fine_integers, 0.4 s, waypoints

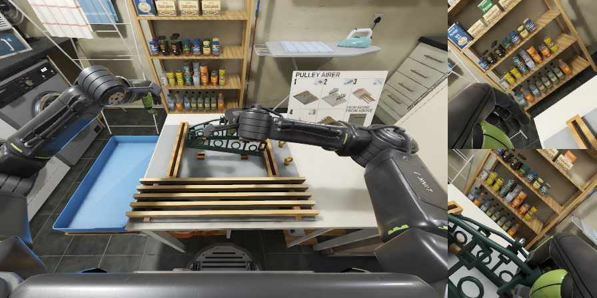R 505 -20 166, 27 6 -96, 94 19 28, 0, tips 16 44 123, 20 52 124, 4 49 125, -12 48 122, -28 49 109. L 574 251 224, 28 -1 -96, -96 0 -28, 34, tips 15 -22 124, 21 -71 125, 4 -71 126, -12 -72 122, -27 -74 109. Base. Head 0 50. Camera 101 3 546, 64 0 -77, 0 -100 0
50479,-2023,16552,18715,22822,3319,0,1633,4414,12281,2028,5225,12398,393,4885,12462,-1249,4751,12203,-2773,4928,10893,57378,25061,22435,-20675,20736,-3044,3378,1516,-2214,12397,2091,-7080,12512,414,-7106,12584,-1240,-7163,12170,-2735,-7421,10937,0,0,0,-5,8703

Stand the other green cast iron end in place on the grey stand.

52155,-9504,16844,13269,27000,4462,24,1520,5700,11688,2028,4394,12089,440,4414,12171,-1249,4831,12202,-2683,4842,10898,57381,24760,22502,-20671,20734,-3028,3416,1528,-2180,12402,2089,-7100,12515,415,-7098,12587,-1243,-7156,12173,-2731,-7411,10938,24,60,1,-2,8704
